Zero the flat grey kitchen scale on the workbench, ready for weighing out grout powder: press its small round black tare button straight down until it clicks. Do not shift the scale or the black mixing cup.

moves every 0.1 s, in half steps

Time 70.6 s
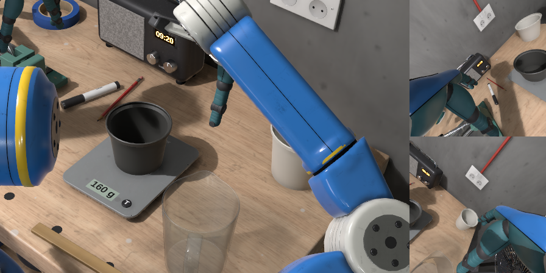C541 R524654447500600500567500574096t515488623i521606624m504606625e557645373 L436670507500600500433500426096t515512623i521394624m504394625e368684475

R500498496 L500496496
R490500498500502500500e495492502
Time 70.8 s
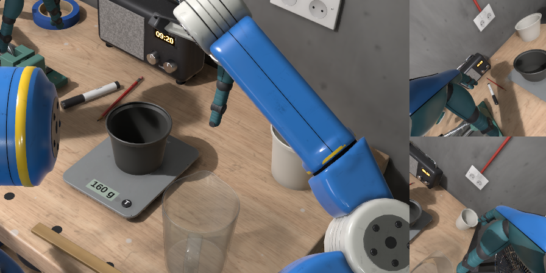C541 R524654446500600500567500574096t515488623i521606624m504606625e557645373 L436670507500600500433500426096t515512623i521394624m504394625e368684475

R477506500500504500500e490480503
R456516503500508500500e483468506
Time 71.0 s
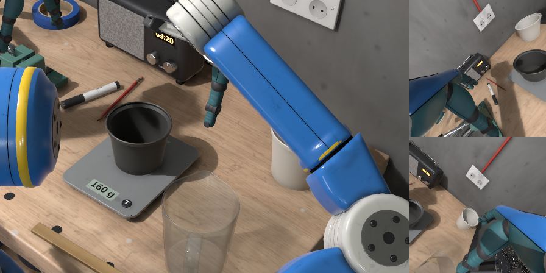C541 R522655447500600500569500573096t515488623i521606624m504606625e557643373 L436670507500600500433500426096t515512623i521394624m504394625e368684475

R438530504500512500500e474458512
R422544507500516500500e463450518
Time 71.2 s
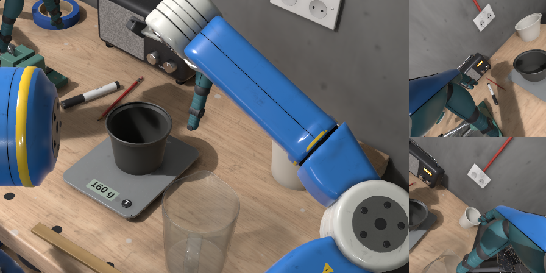C541 R515658448500600499572500570096t515488623i521606624m504606625e554640374 L436670507500600500433500426096t515512623i521394624m504394625e368684475

R415554508502518501500e453444523
R415562508502520501500e443440525 L501498498
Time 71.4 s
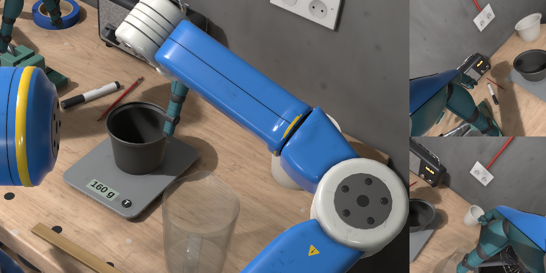C541 R507664449500600500576500565096t515488623i521606624m504606625e550634376 L436670507500600500433500426096t515512623i521394624m504394625e368684475

R418566507502520501500e435442529
R421570506500520500500e430448533
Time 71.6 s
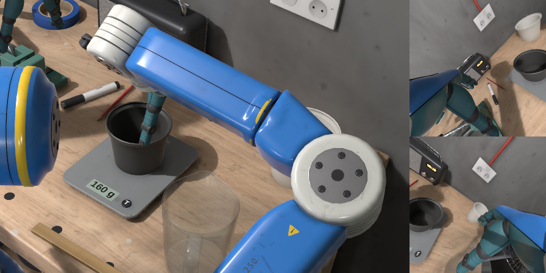C541 R499671450500600500580500560096t515488623i521606624m504606625e544629379 L436670507500600500433500426096t515512623i521394624m504394625e368684475

R422574507500520500500e431472546
R431570506500518500500e439498554
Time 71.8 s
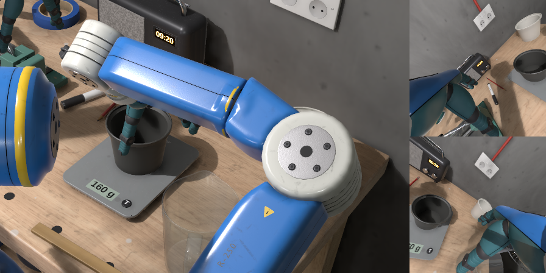C541 R492678451501600500584500554096t515488623i521606624m504606625e537625383 L436670507500600500433500426096t515512623i521394624m504394625e368684475

R440564505502516501500
R455552504502514501500
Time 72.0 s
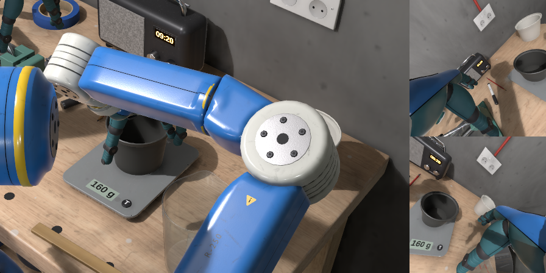C541 R488683451501600500586500551096t515488623i521606624m504606625e533626388 L436670507500600500433500426096t515512623i521394624m504394625e368684475

R468540500502510501500
R479524498500506500500
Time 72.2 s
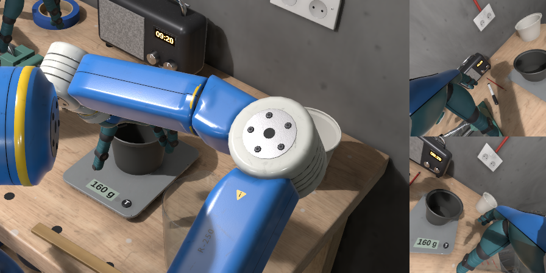C541 R484688452500600500588499547096t515488623i521606624m504606625e530628391 L436670507500600500433500426096t515512623i521394624m504394625e368684475

R491510496
hold
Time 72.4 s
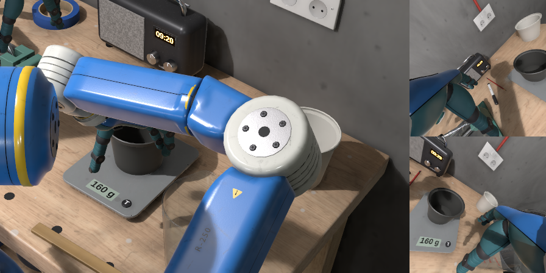C541 R483689452501600500589499546096t515488623i521606624m504606625e528628392 L436670507500600500433500426096t515512623i521394624m504394625e368684475

hold
hold
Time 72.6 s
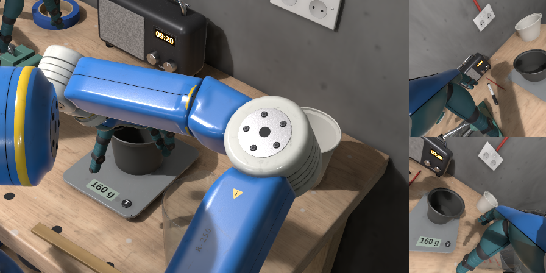C541 R483689452501600500589499546096t515488623i521606624m504606625e528628392 L436670507500600500433500426096t515512623i521394624m504394625e368684475

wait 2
R500494494
hold
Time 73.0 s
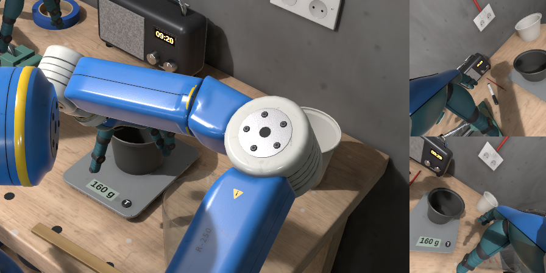C541 R483689452501600500589500547096t515488623i521606624m504606625e529628392 L436670507500600500433500426096t515512623i521394624m504394625e368684475

hold
hold
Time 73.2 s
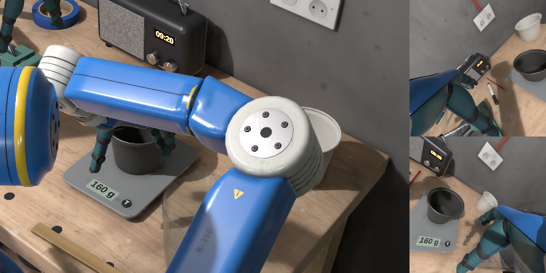C541 R483689451501600500589500547096t515488623i521606624m504606625e529628392 L436670507500600500433500426096t515512623i521394624m504394625e368684475

hold
Rt517509502i501507497m500503500
Rt548539497i502520490m500516497
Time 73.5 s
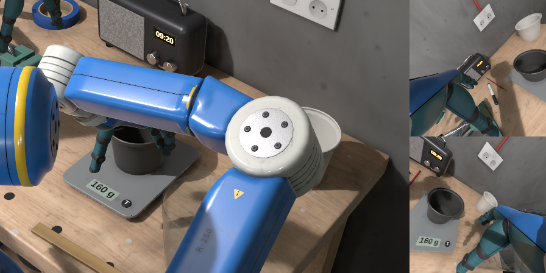C541 R483689451501600500589499547096t518489624i521607624m504607625e529628392 L436670507500600500433500426096t515512623i521394624m504394625e368684475

Rt560569479i504529482m500529491
Rt539589459i505531476m500538481
